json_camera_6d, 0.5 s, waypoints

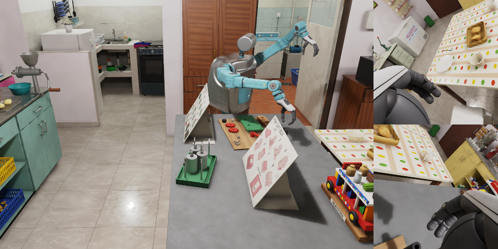R 591 -18 1753, 0 91 41, 62 32 -71, 30, tips 15 24 125, 24 69 125, 6 69 125. L 950 -548 2310, 0 91 41, -78 -26 58, 69, tips 15 -5 125, 24 -89 126, 7 -89 126. Base. Camera 854, -1 -91 -41
{"right": {"position": [0.591, -0.018, 1.753], "rotation": [0.785, -0.258, 0.563, 0.619, 0.324, -0.715], "gripper": 0.030, "thumb": [0.015, 0.024, 0.125], "index": [0.024, 0.069, 0.125], "middle": [0.006, 0.069, 0.125]}, "left": {"position": [0.950, -0.548, 2.310], "rotation": [-0.630, 0.317, -0.709, -0.776, -0.257, 0.576], "gripper": 0.069, "thumb": [0.015, -0.005, 0.125], "index": [0.024, -0.089, 0.126], "middle": [0.007, -0.089, 0.126]}, "base": [0.000, 0.000, 0.000]}

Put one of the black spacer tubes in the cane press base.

{"right": {"position": [0.593, 0.010, 1.756], "rotation": [0.799, -0.250, 0.546, 0.601, 0.324, -0.731], "gripper": 0.030, "thumb": [0.016, 0.025, 0.125], "index": [0.024, 0.069, 0.125], "middle": [0.006, 0.069, 0.125]}, "left": {"position": [0.950, -0.548, 2.311], "rotation": [-0.631, 0.317, -0.709, -0.776, -0.257, 0.576], "gripper": 0.069, "thumb": [0.015, -0.005, 0.125], "index": [0.024, -0.089, 0.126], "middle": [0.007, -0.089, 0.126]}, "base": [0.000, 0.000, 0.000]}
